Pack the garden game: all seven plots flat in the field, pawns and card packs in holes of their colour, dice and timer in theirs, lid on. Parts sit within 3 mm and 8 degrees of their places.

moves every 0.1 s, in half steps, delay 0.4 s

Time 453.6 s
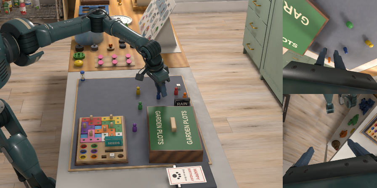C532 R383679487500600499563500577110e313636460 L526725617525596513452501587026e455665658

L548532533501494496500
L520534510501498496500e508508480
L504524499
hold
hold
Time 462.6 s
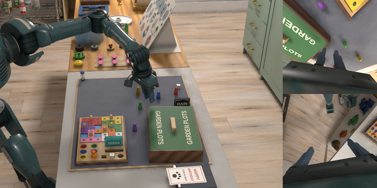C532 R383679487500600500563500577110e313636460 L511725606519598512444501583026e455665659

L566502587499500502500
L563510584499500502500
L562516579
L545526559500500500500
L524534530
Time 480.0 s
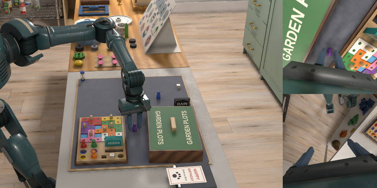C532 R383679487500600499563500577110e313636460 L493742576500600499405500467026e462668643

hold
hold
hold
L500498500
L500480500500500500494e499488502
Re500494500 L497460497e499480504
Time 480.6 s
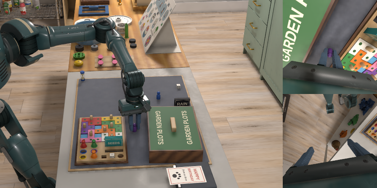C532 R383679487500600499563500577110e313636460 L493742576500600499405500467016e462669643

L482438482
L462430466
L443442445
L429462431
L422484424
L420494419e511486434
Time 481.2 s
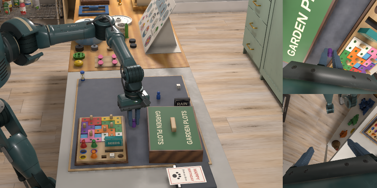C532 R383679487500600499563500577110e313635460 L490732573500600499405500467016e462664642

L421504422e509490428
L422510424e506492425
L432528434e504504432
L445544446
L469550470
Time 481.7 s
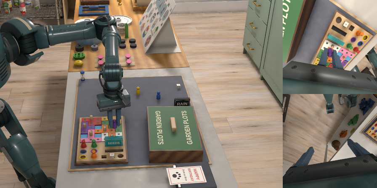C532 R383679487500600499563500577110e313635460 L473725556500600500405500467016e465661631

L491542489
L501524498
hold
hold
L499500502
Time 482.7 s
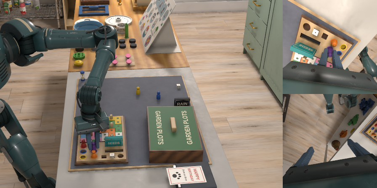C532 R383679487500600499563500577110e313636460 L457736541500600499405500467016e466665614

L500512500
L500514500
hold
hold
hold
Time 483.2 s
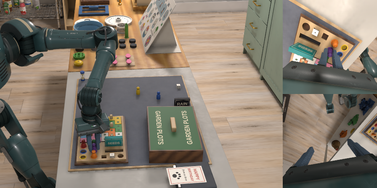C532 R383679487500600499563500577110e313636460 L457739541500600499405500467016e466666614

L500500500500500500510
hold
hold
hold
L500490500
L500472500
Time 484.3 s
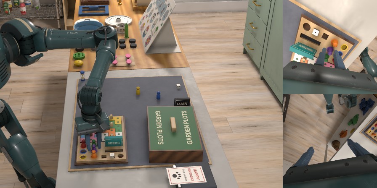C532 R383679487500600500563500577110e313636460 L457734542500600499405500467026e466664615

L540496602e481502605
L540500604e473506603
L540500602e467506595
L538500601
L538500601
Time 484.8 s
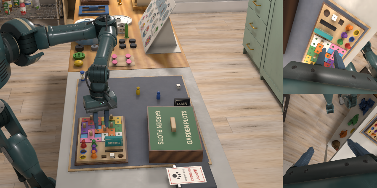C532 R383679487500600500563500577110e313636460 L465726563500600499405500467026e463662638

L538502601
L540500602
L540500602
L538500601
L539502599
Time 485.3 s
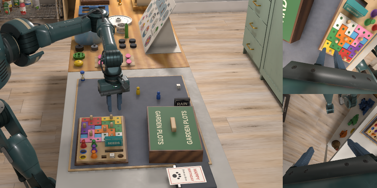C532 R383679487500600500563500577110e313636460 L476726591500600499405500468026e452666663

L539502599
L538502601
L538502601
L540508598
L537518593
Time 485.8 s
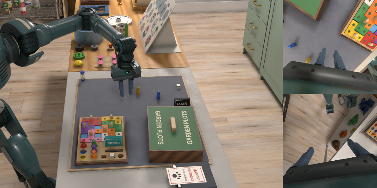C532 R383679487500600500563500577110e313636460 L486726618500600499405500467026e439670678

L527528571
L514534538e493508504
L503530509
hold
hold
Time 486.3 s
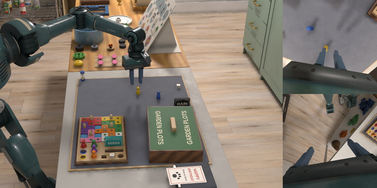C532 R383679487500600500563500577110e313636460 L495729642500600499405500467026e432671683

L500500500
hold
L502506501
L502514499
L501524498
L500530500
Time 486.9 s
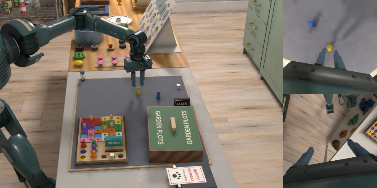C532 R383679487500600499563500577110e313636460 L496734644501600499405500467026e431672683

L500530500
L500526500
L500516500
hold
hold
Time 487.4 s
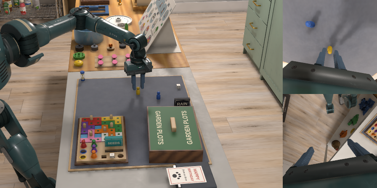C532 R383679487500600499563500577110e313636460 L496739644501600499405500467026e432672683

hold
L500500500500500500485
hold
hold
hold
L500490500
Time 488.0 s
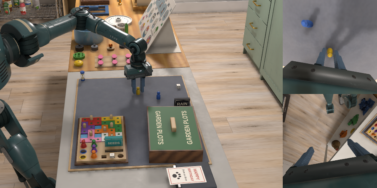C532 R383679487500600499563500577110e313636460 L496742644501600499405500467026e433672682

L501472498500500500494
L494454486
L484438464
L473440438
L464460418
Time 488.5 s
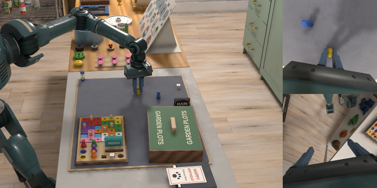C532 R383679487500600499563500577110e313636460 L496741644501600499405500467016e432672683

L459480406
L459494402
L457500399
L457500401e543486461
L455500401e547484454
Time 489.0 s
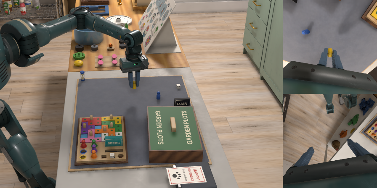C532 R383679487500600499563500577110e313636460 L490727629501600499405501467016e435671680

Re498496499 L455500401e550480446
L457502401
L460498402
L459500402
L459500402e545482413
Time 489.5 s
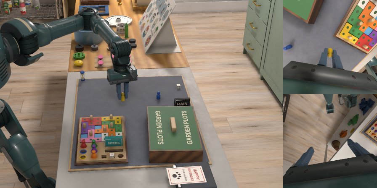C532 R383679487500600499563500577110e313635460 L478727602500600500405500467016e447667669

L457500401e540478408
L459500402
L457500401
L457502401
L457500399
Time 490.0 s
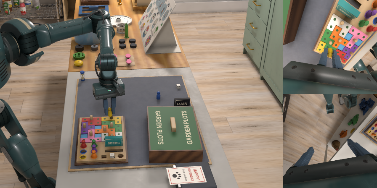C532 R383679487500600499563500577110e313636460 L468727578500600500405500467016e458663652

L457504401
L459514406
L461528413
L473538436e492510429
L486542469e496514465
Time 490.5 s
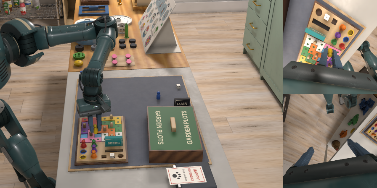C532 R383679487500600499563500577110e313636460 L455727549500600500405500467016e466661619

L498532493
hold
hold
hold
L499502502
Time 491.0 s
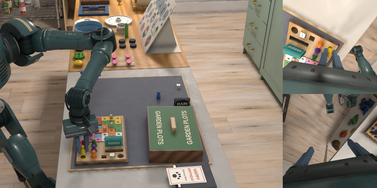C532 R383679487500600499563500577110e313635460 L448735532500600500405500467016e465663604

L497506503
L498510501
L500510500
L500512500
L499512502
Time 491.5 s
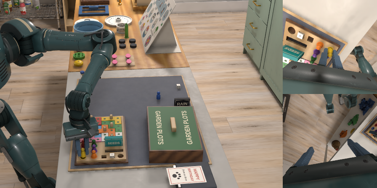C532 R383679487500600499563500577110e313636460 L448737533500600499405500467016e465665604

hold
L500502500
hold
hold
L500500500500500500510
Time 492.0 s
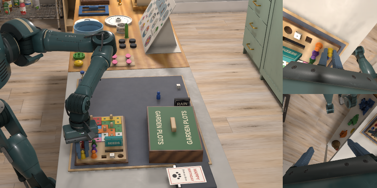C532 R383679487500600499563500577110e313636460 L448740533500600499405500467016e465666604

hold
hold
hold
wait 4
L500490500
L500472500
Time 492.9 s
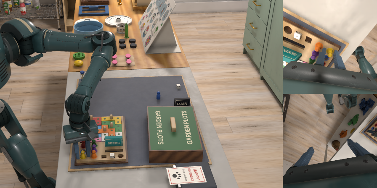C532 R383679487500600499563500577110e313636460 L448740533500600499405500467026e465666604

L506450508
L516436524
L530442545
L548468569
L559488587
L562498592e496500597
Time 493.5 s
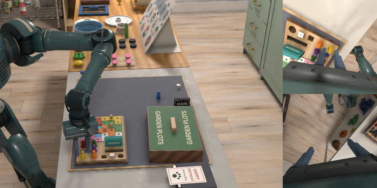C532 R383679487500600500563500577110e313636460 L448734533500600499405500467026e465663605

L563500590e490500597
L563500590e484504587
L563500590
L563500590
L565500590
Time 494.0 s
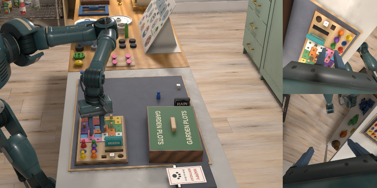C532 R383679487500600500563500577110e313635460 L463726555500600499405500467026e465661632

L563500590
L564502592
L563502590
L563500590
L563500590
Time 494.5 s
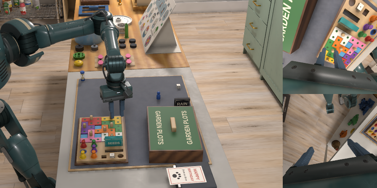C532 R383679487500600500563500577110e313636460 L480726579500600499405500467026e458664653

L562500592
L563500590
L565500590
L563502590e491498510
L561510589e495498503
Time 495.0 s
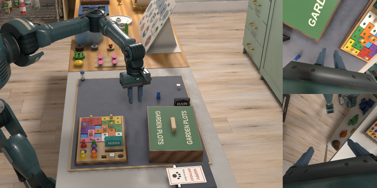C532 R383679487500600500563500577110e313636460 L497726604500600499405500467026e451667665

L558518584e503500497
L546526564e507502492
L524534532
L506530508
L500516500
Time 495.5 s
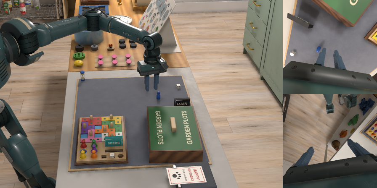C532 R383679487500600499563500577110e313635460 L512727626500600499405500467026e449667668

hold
L501500498500498500500
hold
hold
L500510500
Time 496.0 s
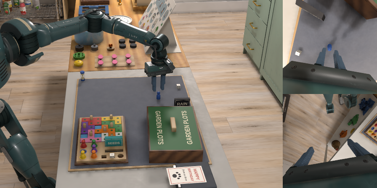C532 R383679487500600499563500577110e313635460 L518734635501600499405500467026e450668666

L502520499
L502528499
L502532501500502500500
L499528502
L500520500
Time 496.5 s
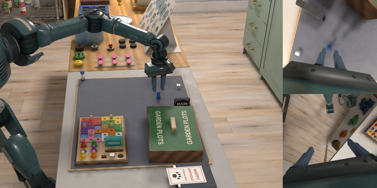C532 R383679487500600499563500577110e313635460 L518735634500600499406500466026e450668666

L500510500
L500504500
hold
hold
L500500500500500500485
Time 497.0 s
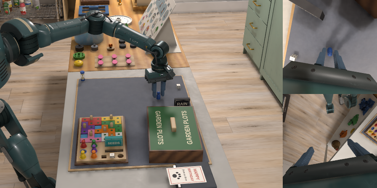C532 R383679487500600499563500577110e313635460 L518741634500600499405500467026e451669665

hold
hold
hold
L500496500
L500482500500500500494
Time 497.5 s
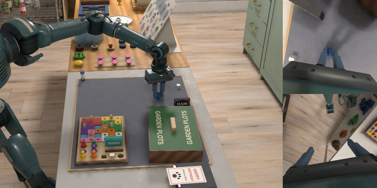C532 R383679487500600499563500577110e313635460 L518742634500600499405500467016e451669664

L497464495
L485444479
L468436459
L454450438
L441470424
L437486416
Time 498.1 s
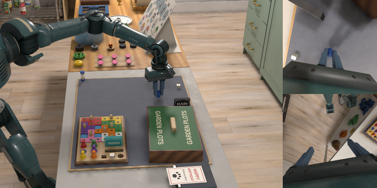C532 R383679487500600499563500577110e313635460 L518738634501600499405500467016e451669665

L436494414
L436500414e512492483
L436502414e515490477
L436500414e519490472
L436502416e523492465
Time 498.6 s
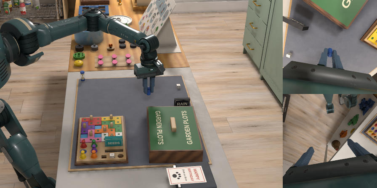C532 R383679487500600499563500577110e313635460 L504727615501600499405501467016e449667667

L436500416e525488459
L434500413
L436500414
L436500414
L437500416
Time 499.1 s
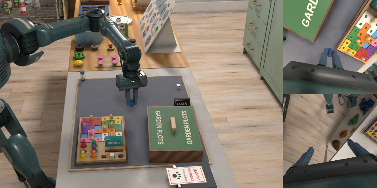C532 R383679487500600499563500577110e313635460 L486727592500600499405500467016e455664659

L436500414
L436500414
L436502416e518488413
L436502414e513488408
L437506416e507492406
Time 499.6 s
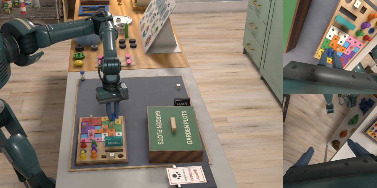C532 R383679487500600499563500577110e313635460 L469727569500600499405500467016e463662641

L445522425
L455536441
L476540468
L493536489
L500522500
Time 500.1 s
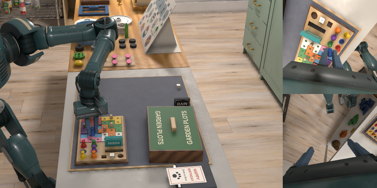C532 R383679487500600499563500577110e313635460 L454728548500600500405500467016e466660621

L500508500
hold
hold
L499504504
L498506506
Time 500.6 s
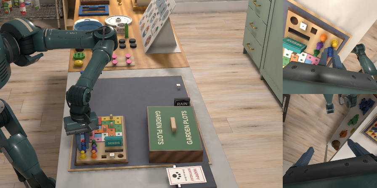C532 R383679487500600499563500577110e313635460 L448736540500600499405500467016e466664611

L499510504
L499510502
L500512500
L500512500
L500508500
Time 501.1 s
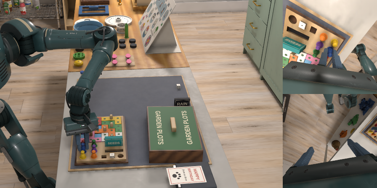C532 R383679487500600499563500577110e313636460 L447738540500600499405499467016e466665611

hold
hold
L500500500501500498510
L500500500501500498509
L500500500500500500500
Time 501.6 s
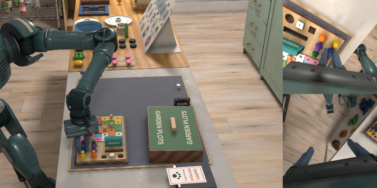C532 R383679487500600499563500577110e313636460 L447740540500600499405500467016e466666611

hold
L500498500
L500482500
L500462500
L506440508500498500500
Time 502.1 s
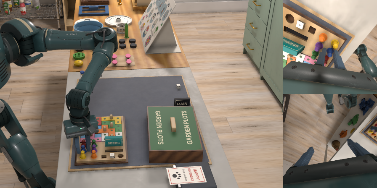C532 R383679487500600499563500577110e313636460 L447740540500600499406500467025e466666611

L517430520500494500500
L537448544498490499500
L556476569496486499500
L567492583496480499500e492500602
L568496585497478497500e485500598
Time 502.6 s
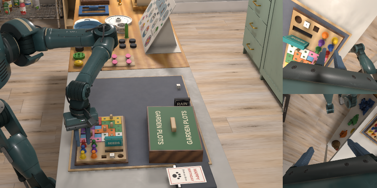C532 R383679487500600500563500577110e313636460 L449728542500600499406500465025e466661615

L567498583495476496500e479506592
L566500580495476496500e475514591
L568500581495474496500e471516583
L567500583495472496500e467510576
L567500583495470496500
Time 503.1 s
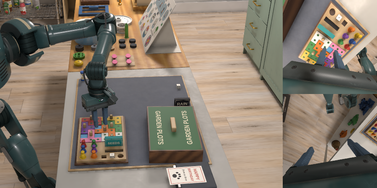C532 R383679487500600500563500577110e313636460 L466725563503600495414500449025e463661641

L568498581495468494500
L569500583496468493500
L569500583496468493500
L569500583495468494500
L569500583497468495500
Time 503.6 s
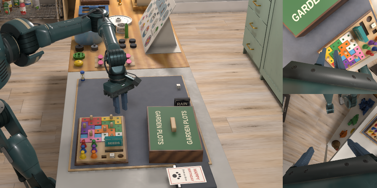C532 R383679487500600500563500577110e313636460 L482725583507599491428499430025e455664658

L569500583498468493500
L569498583498468491500
L567498583498468491500
L569500583498468493500
L568500585498470493500
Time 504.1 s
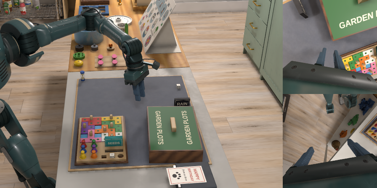C532 R383679487500600500563500577110e313636460 L502725608517598491455499411025e445668671

L568500585498472493500
L568498585498474491500
L567500583500476492500
L567506583500476494500
L566516578500478494500e525492474
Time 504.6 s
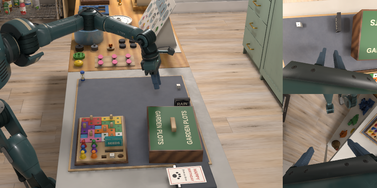C532 R383679487500600500563500577110e313636460 L519724629524597494480499402025e443669674

L558536572502482494500e528494469
L546552556501486496500e529502467
L526554531501490498500e520510477
L510540509501496498500e510508488
L502522499e503502497
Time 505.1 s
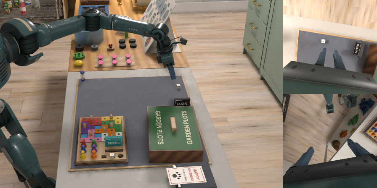C532 R383679487500600499563500577110e313635460 L538728653531595500503499400025e448668668

hold
L499502498
hold
hold
hold
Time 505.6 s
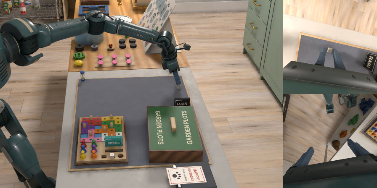C532 R383679487500600499563500577110e313635460 L542737657532595501508499400025e451669665

L502508501
L504516501
L504520499499500502500
L501520498
L500512500
hold
